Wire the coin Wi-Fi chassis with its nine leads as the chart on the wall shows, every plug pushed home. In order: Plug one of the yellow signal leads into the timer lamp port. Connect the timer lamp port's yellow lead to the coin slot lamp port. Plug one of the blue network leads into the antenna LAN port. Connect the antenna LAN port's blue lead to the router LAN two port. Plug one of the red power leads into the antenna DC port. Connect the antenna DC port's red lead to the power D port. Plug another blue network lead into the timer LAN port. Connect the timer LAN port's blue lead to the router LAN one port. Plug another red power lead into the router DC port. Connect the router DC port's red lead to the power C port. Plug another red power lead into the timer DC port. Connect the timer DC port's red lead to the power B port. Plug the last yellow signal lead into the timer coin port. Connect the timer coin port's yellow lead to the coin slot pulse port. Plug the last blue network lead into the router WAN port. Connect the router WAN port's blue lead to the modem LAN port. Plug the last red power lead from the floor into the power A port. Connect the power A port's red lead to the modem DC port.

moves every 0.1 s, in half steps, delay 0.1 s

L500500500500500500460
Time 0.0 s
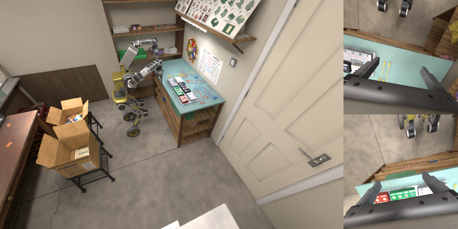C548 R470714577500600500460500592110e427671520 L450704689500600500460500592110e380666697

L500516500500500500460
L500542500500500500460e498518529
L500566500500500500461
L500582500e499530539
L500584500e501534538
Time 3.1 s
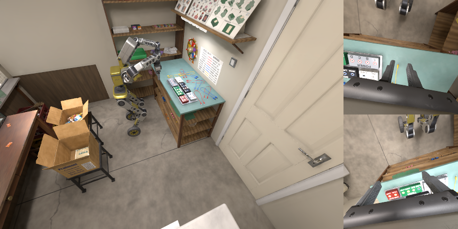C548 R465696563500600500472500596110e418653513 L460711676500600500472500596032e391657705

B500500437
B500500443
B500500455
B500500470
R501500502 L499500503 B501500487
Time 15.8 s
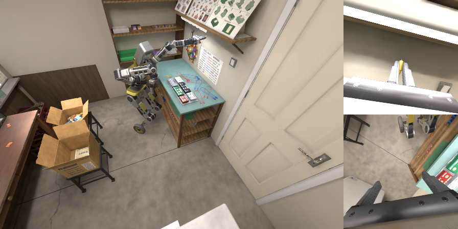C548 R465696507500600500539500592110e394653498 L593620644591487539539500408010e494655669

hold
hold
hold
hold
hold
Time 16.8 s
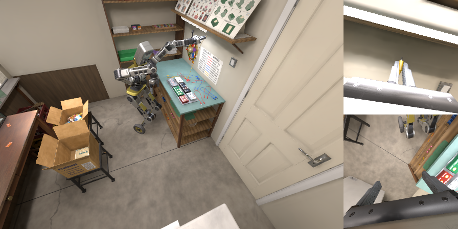C548 R465696507500600500539500592110e394653498 L593620644591487539539500408010e494655669

hold
hold
hold
hold
hold
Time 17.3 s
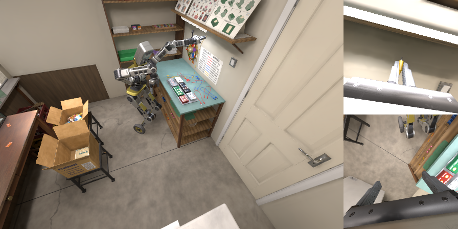C548 R465696507500600500539500592110e394653498 L593620644591487539539500408010e494655669

hold
hold
hold
hold
hold
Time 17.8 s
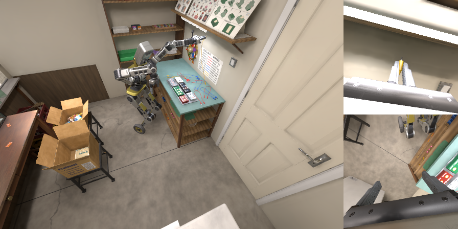C548 R465696507500600500539500592110e394653498 L593620644591487539539500408010e494655669

hold
hold
hold
hold
hold
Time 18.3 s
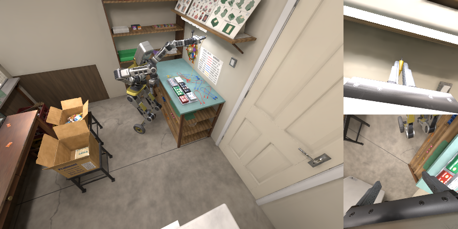C548 R465696507500600500539500592110e394653498 L593620644591487539539500408010e494655669

hold
hold
hold
hold
hold
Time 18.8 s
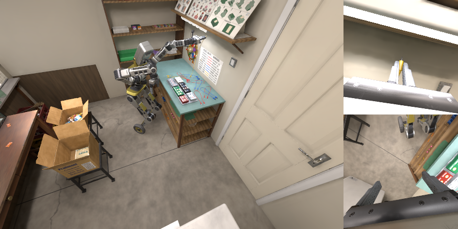C548 R465696507500600500539500592110e394653498 L593620644591487539539500408010e494655669

hold
hold
hold
hold
hold
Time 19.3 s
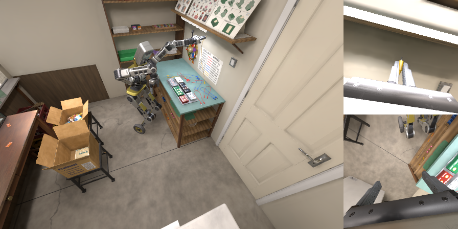C548 R465696507500600500539500592110e394653498 L593620644591487539539500408010e494655669

hold
hold
hold
hold
hold
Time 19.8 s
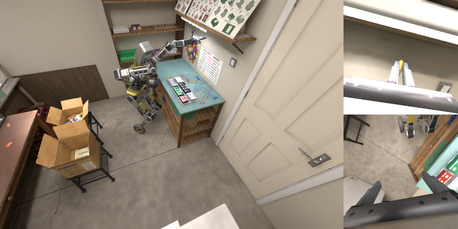C548 R465696507500600500539500592110e394653498 L593620644591487539539500408010e494655669

hold
hold
hold
hold
hold
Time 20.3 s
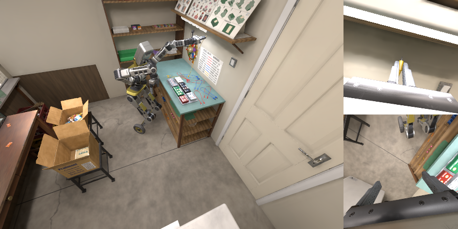C548 R465696507500600500539500592110e394653498 L593620644591487539539500408010e494655669

hold
hold
hold
hold
hold
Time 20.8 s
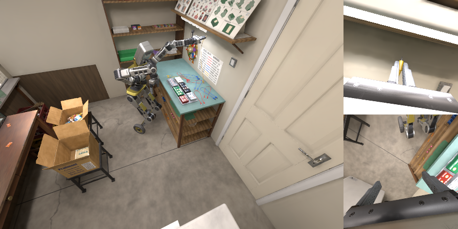C548 R465696507500600500539500592110e394653498 L593620644591487539539500408010e494655669

hold
hold
hold
hold
hold
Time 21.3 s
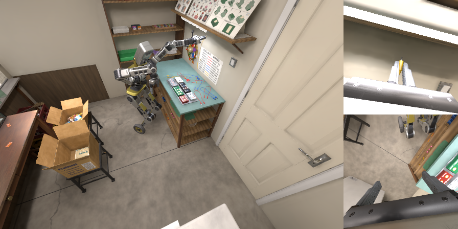C548 R465696507500600500539500592110e394653498 L593620644591487539539500408010e494655669

hold
hold
hold
hold
hold
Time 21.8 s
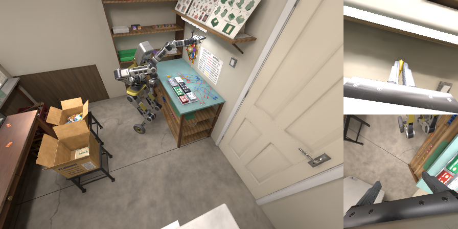C548 R465696507500600500539500592110e394653498 L593620644591487539539500408010e494655669

hold
hold
hold
hold
hold
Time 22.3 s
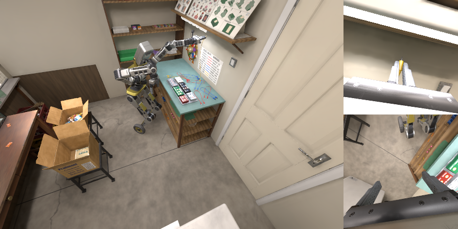C548 R465696507500600500539500592110e394653498 L593620644591487539539500408010e494655669

hold
hold
hold
hold
hold
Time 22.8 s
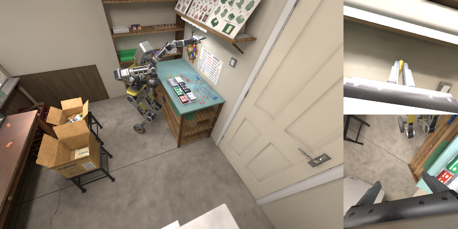C548 R465696507500600500539500592110e394653498 L593620644591487539539500408010e494655669

hold
hold
hold
hold
hold
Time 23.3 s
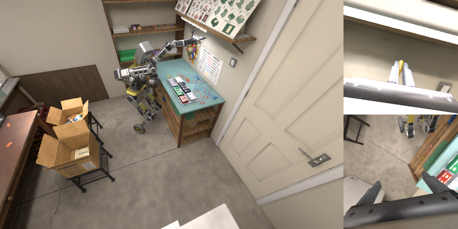C548 R465696507500600500539500592110e394653498 L593620644591487539539500408010e494655669

hold
hold
hold
hold
hold
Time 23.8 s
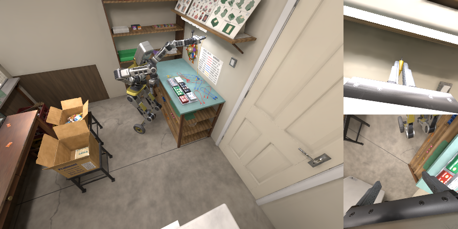C548 R465696507500600500539500592110e394653498 L593620644591487539539500408010e494655669

hold
hold
hold
hold
hold
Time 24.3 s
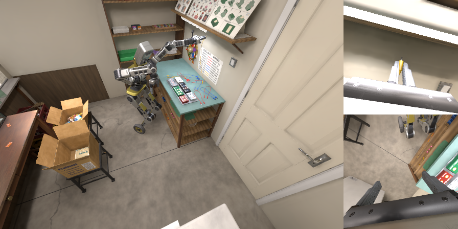C548 R465696507500600500539500592110e394653498 L593620644591487539539500408010e494655669

hold
hold
hold
hold
hold
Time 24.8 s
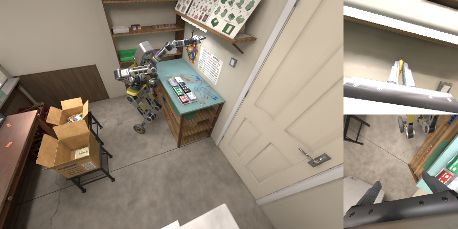C548 R465696507500600500539500592110e394653498 L593620644591487539539500408010e494655669

hold
hold
hold
hold
hold
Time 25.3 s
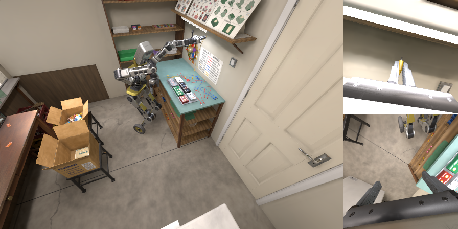C548 R465696507500600500539500592110e394653498 L593620644591487539539500408010e494655669

hold
hold
hold
hold
hold
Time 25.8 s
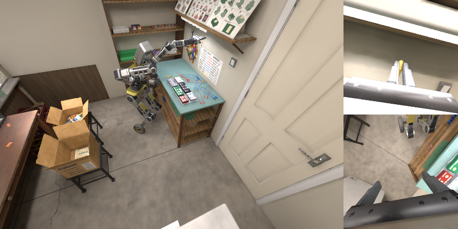C548 R465696507500600500539500592110e394653498 L593620644591487539539500408010e494655669

hold
hold
hold
hold
hold
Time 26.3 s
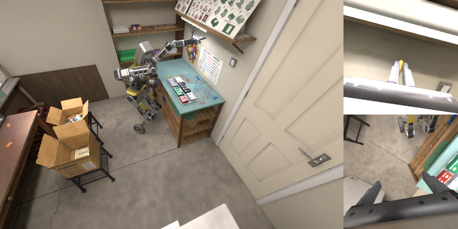C548 R465696507500600500539500592110e394653498 L593620644591487539539500408010e494655669

hold
hold
hold
hold
hold
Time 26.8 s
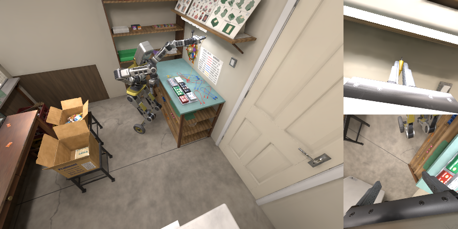C548 R465696507500600500539500592110e394653498 L593620644591487539539500408010e494655669

hold
hold
hold
hold
hold
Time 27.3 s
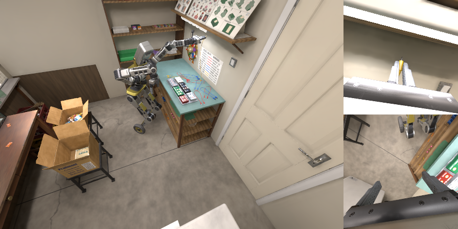C548 R465696507500600500539500592110e394653498 L593620644591487539539500408010e494655669

hold
hold
hold
hold
hold
